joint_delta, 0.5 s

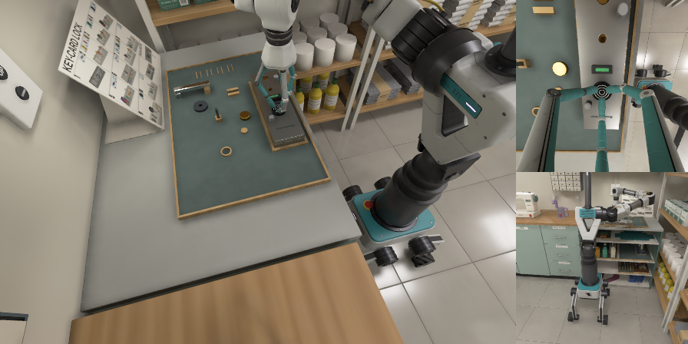R joints 137 63 -108 116 -71 95 82, 449 -233 930, 0 0 -100, -87 50 0, 18, tips 0 -16 199, 14 8 199, -13 7 199. Torso joints 190. Base. Camera 609 313 1466, -7 -53 -84, -97 24 -7

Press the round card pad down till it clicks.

R500499502497503504499482t500506497i490495496m509494496 T499 B500500500
